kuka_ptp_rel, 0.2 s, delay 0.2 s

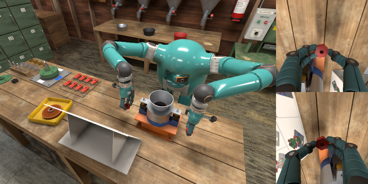R joints 127 65 -83 91 107 -93 -126, 548 -175 138, 0 0 -100, -100 0 0, 25, tips 0 -22 145, 12 20 146, -12 20 146. L joints 136 64 -98 92 -68 84 52, 551 173 129, 1 0 -100, 100 0 1, 25, tips 0 22 145, 12 -21 146, -12 -19 146. Torso joints 371. Base. Camera 1025 134 726, -68 -34 -66, -44 90 -1

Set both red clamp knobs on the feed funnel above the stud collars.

R: PTP_REL {A1 3.26, A2 -1.14, A3 1.21, A4 -0.11, A5 2.26, A6 -3.16, A7 -3.16}
R: GRIP(10.3)
L: PTP_REL {A1 3.83, A2 -0.74, A3 1.09, A4 -0.56, A5 3.32, A6 3.55, A7 5.21}
L: GRIP(9.6)
